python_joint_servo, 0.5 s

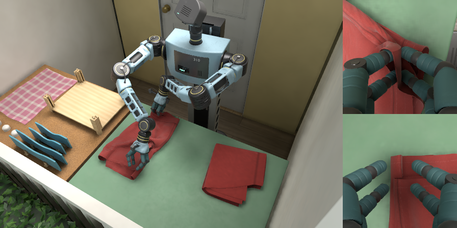R joints 91 19 -118 81 -131 54 1, 637 -87 62, 64 -5 -76, -8 -100 0, 31, tips 19 -24 130, 19 23 131, -19 23 130, -19 -24 130. L joints 85 -17 -112 106 -126 75 -50, 257 -168 44, 34 -22 -91, -94 1 -35, 0, tips 19 7 128, 19 -7 129, -19 -6 129, -19 7 129. Torso joints 670. Base. Camera 1221 473 1282, -59 -33 -74, -43 90 -6
right.servo_j([1.586, 0.324, -2.063, 1.420, -2.291, 0.941, 0.022])
right.gripper.move(0.031)
right.move_thumb(0.019, -0.024, 0.130)
right.move_index(0.019, 0.023, 0.131)
right.move_middle(-0.019, 0.023, 0.130)
right.move_ring(-0.019, -0.024, 0.130)
left.servo_j([1.477, -0.292, -1.950, 1.851, -2.202, 1.307, -0.873])
left.gripper.move(0.000)
left.move_thumb(0.019, 0.007, 0.128)
left.move_index(0.019, -0.007, 0.129)
left.move_middle(-0.019, -0.006, 0.129)
left.move_ring(-0.019, 0.007, 0.129)
torso.move(0.670)
base.move(0.000, 0.000, 0.000)

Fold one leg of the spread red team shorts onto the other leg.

right.servo_j([1.548, 0.306, -2.073, 1.389, -2.323, 0.932, 0.056])
right.gripper.move(0.033)
right.move_thumb(0.019, -0.024, 0.131)
right.move_index(0.019, 0.025, 0.132)
right.move_middle(-0.019, 0.025, 0.131)
right.move_ring(-0.019, -0.025, 0.131)
left.move_thumb(0.019, -0.010, 0.119)
left.move_index(0.019, 0.021, 0.110)
left.move_middle(-0.019, 0.021, 0.110)
left.move_ring(-0.019, -0.021, 0.111)
